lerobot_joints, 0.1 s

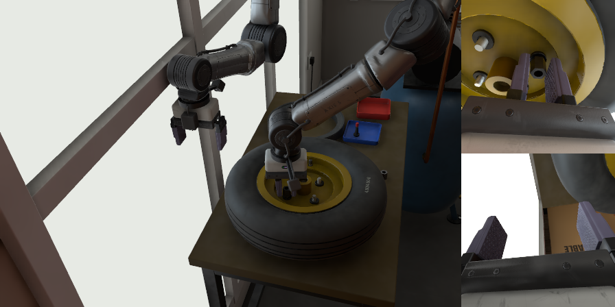R joints 6 1 13 101 -1 -106 -13, 420 -315 251, 0 0 -100, 0 100 0, 94. L joints 48 -12 -113 46 64 -55 -91, 389 -119 112, 0 0 -100, 23 -97 0, 23. Torso joints 656. Camera 1198 94 837, -74 -32 -59, -33 94 -10
{"right_j1.pos": 5.5, "right_j2.pos": 0.5, "right_j3.pos": 12.5, "right_j4.pos": 100.6, "right_j5.pos": -0.7, "right_j6.pos": -106.1, "right_j7.pos": -12.7, "right_grip.pos": 100, "left_j1.pos": 47.6, "left_j2.pos": -12.5, "left_j3.pos": -113.0, "left_j4.pos": 45.8, "left_j5.pos": 63.9, "left_j6.pos": -55.2, "left_j7.pos": -91.3, "left_grip.pos": 25, "t1.pos": 655.9}

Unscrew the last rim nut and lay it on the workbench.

{"right_j1.pos": 5.5, "right_j2.pos": 0.5, "right_j3.pos": 12.5, "right_j4.pos": 100.7, "right_j5.pos": -0.7, "right_j6.pos": -106.2, "right_j7.pos": -12.7, "right_grip.pos": 100, "left_j1.pos": 48.3, "left_j2.pos": -12.9, "left_j3.pos": -114.9, "left_j4.pos": 45.8, "left_j5.pos": 65.6, "left_j6.pos": -54.5, "left_j7.pos": -114.5, "left_grip.pos": 0, "t1.pos": 655.8}
